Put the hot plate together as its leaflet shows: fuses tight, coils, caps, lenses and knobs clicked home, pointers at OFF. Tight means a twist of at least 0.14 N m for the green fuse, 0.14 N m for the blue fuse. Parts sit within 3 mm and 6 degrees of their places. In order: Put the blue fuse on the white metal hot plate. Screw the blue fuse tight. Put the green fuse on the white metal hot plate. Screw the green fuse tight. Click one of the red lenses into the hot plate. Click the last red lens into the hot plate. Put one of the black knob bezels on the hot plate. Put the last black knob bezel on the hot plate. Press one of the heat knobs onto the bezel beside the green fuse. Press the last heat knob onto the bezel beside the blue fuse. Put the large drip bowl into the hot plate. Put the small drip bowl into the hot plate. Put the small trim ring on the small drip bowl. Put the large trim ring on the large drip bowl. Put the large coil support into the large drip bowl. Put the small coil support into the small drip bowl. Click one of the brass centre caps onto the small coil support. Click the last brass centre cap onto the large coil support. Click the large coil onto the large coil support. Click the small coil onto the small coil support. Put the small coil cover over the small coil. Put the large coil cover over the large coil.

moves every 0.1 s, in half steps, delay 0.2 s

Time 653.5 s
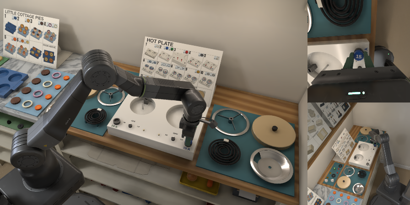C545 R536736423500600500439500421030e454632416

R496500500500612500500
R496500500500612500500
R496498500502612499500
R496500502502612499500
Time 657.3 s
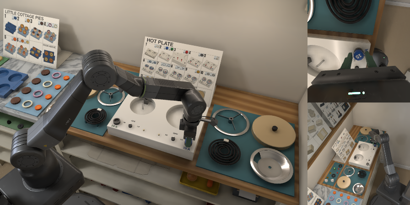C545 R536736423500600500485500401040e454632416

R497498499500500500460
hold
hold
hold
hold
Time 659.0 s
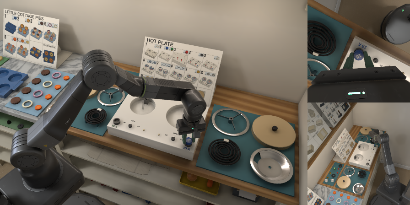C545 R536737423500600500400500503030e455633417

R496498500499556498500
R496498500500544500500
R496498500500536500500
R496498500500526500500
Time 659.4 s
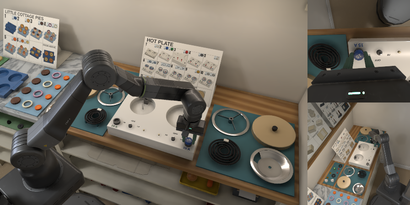C545 R536737423500600500408500539031e455633417

hold
hold
R496498500500502500515
R496498500500502500509
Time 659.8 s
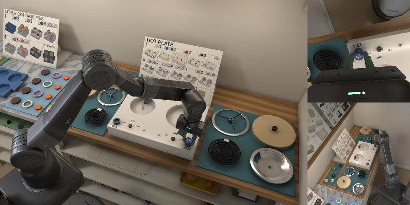C545 R536737423500600500411500546031e455632417

hold
R497498499
hold
hold
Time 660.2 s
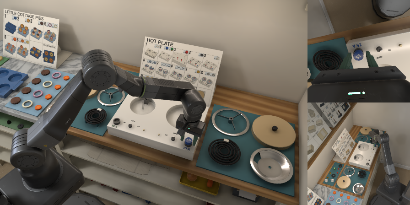C545 R535737423500600500411500546040e454632417

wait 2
R495464504
R489434515500496500505
R470436543500486500500
R453460571500472500500
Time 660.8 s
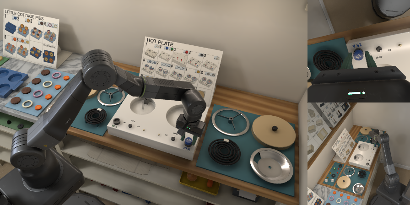C545 R535730424500600500411500545040e452630416

R445482587500454500500
R443498588500440500497
R442506586500434500500
R444506586502432499500
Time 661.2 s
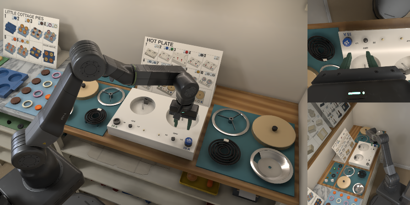C545 R526725439500600500402500522045e443625423

R444506584500432500507
R444506584500432500500
R444506586501432502500
R444506586501432502500
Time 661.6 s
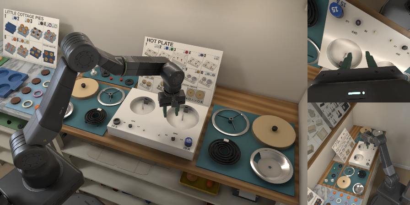C545 R513727460501600499406500466042e437623431

R444508586500432500500
R444506586500432500500
R446506585500432500500
R446506585503432501500
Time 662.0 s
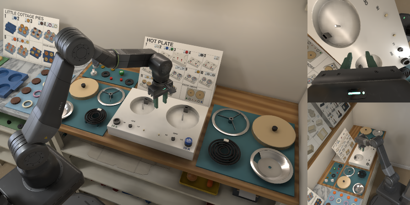C545 R503729476500600499430500428042e431623439

R444508584503432501500
R444508584500432500500
R446506585500432500500
R446506585500432500500
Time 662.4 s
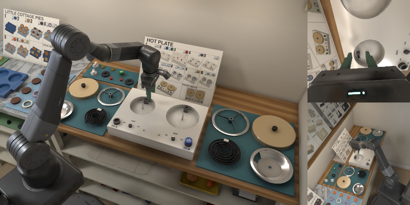C545 R490731496500600500480500402042e426625448

R445506583501432502500
R446506585501432502500
R446506585502434499500
R445508583502432499500
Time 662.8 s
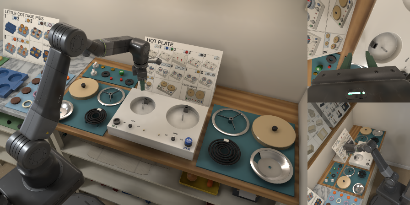C545 R480732513500600499525499403042e421629457

R445506583500432500500
R446508585500432500500
R446508585500432500500
R445506583501434502500
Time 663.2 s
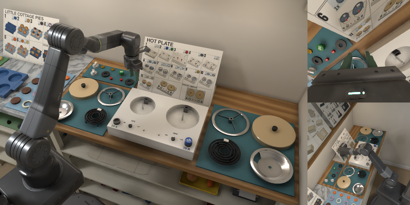C545 R469734531500600499568499427042e416636467

R444506586501438502500
R445510587502444499500
R447524582502462499500
R453538571500478500500
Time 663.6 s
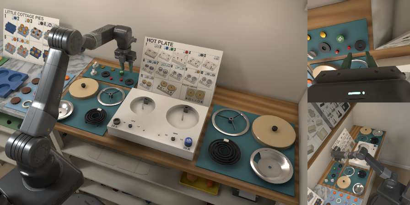C545 R457736550500600499594500467042e411645478

R473548544
R489548515
R500528500
R500508496503500501500
